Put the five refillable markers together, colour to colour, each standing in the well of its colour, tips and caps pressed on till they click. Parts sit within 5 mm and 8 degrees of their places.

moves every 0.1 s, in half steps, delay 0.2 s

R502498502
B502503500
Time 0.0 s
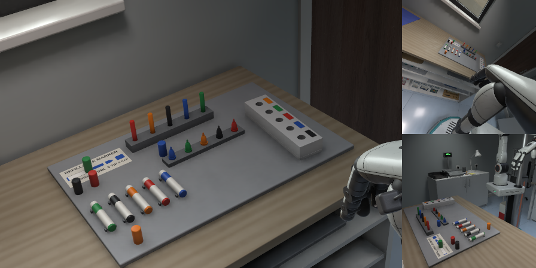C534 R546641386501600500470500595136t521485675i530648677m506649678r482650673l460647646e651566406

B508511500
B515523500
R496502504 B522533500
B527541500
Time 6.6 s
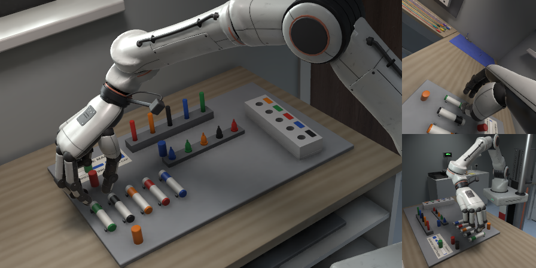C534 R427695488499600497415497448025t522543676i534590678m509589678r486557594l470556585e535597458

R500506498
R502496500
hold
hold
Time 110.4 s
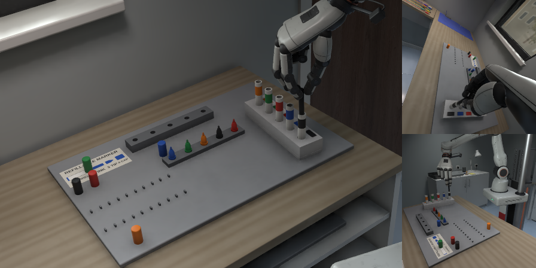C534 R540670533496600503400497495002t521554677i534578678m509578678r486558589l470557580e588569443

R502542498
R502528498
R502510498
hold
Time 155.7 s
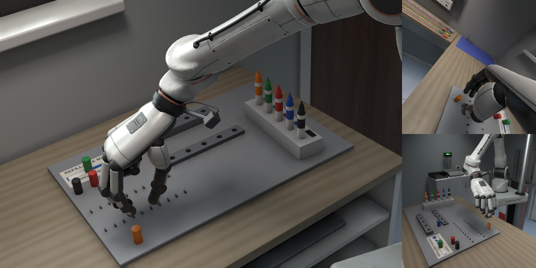C534 R450692468496600498408495461028t521542676i533591678m509591678r486557594l470555584e557575441

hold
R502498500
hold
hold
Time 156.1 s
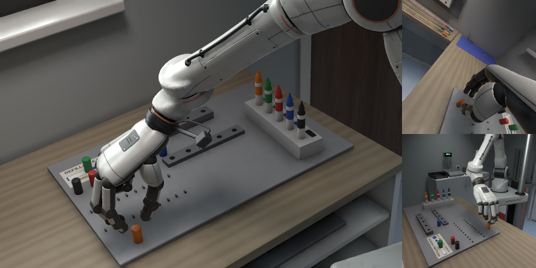C534 R449695468495600497408494462028t521542676i533591678m509591678r486557594l470555584e555576442

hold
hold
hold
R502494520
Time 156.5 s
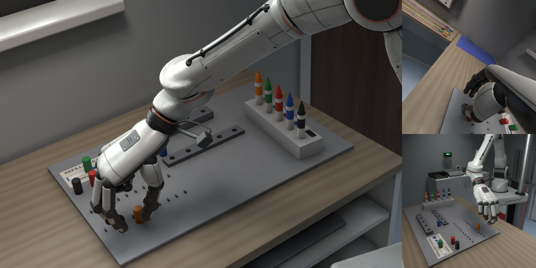C534 R449695468494600497408494462028t521542676i533591678m509591678r486557594l470555584e555576442

R503492540
R503490558
R501492560500498500500
R501498552
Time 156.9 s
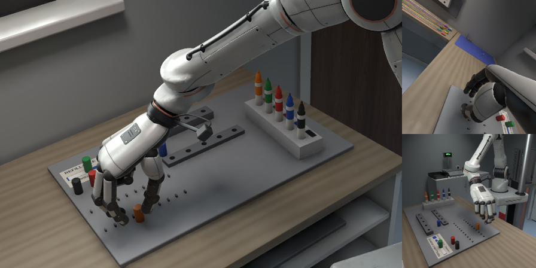C534 R449694475494600497408494462028t521542676i533591678m509591678r486557594l470555584e554578445

R503506534
R502506516
R502502504
hold
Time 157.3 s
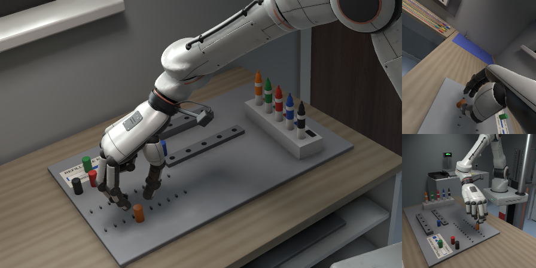C534 R449695483494600496408493461028t521542676i533591678m509591678r486557594l470555584e552580449

R502496500500500502500
hold
hold
R502510496
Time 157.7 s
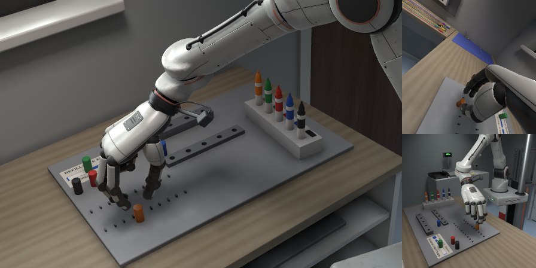C534 R449695484494600496408493461028t521542676i533591678m509591678r486557594l470555584e552580450

R502520494502502500500
R502526496
R502522498500500500500t500501500i500498500m500498500
R502518500t500503500i500496500m500495500
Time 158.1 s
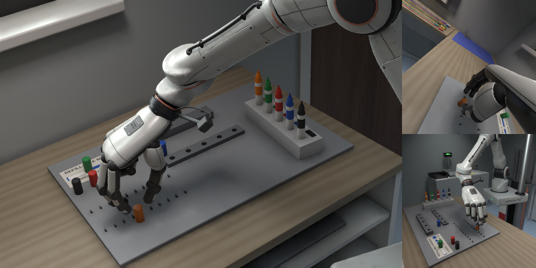C534 R449699483494600497408493462028t521542676i533591678m509591678r486557594l470555584e551581450

R502510500i500496500
R504504498t500503501i500495500m500495500
R504500498t500503501i500495500m500495500
Rt500503500i500495500m500495500
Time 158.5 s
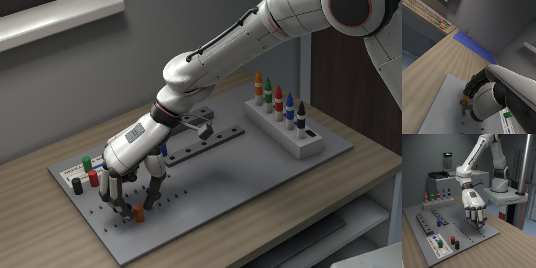C534 R449702483494600497408493462020t521545676i533587678m509586678r486557594l470555584e550582451

R502498500t500505500i500495500m500495500
Rt500505500i500495500m500495500
Rt500500499i500495500m500501500
R502494498t500504499i500499500m500498499r500500499
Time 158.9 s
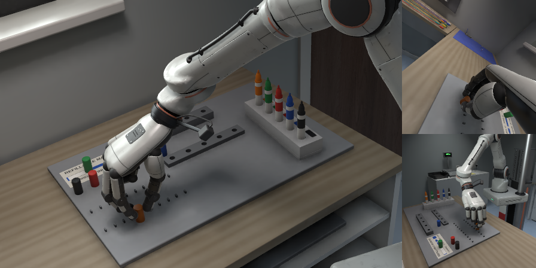C534 R449702483494600497408493462012t521547677i534580678m509581679r486557594l470555584e550582451

R502468498r500501497l500500498
R506436502r500501496l500501497
R518416518
R533414536
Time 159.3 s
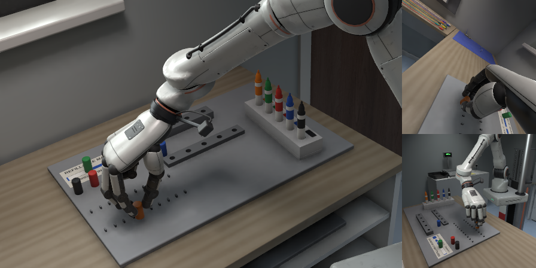C534 R449695483494600497408493462012t521548677i534581679m509581678r486558591l470556582e553580449

R547428555
R557446569
R563464579i499498499r500500498l501500499
R565474583
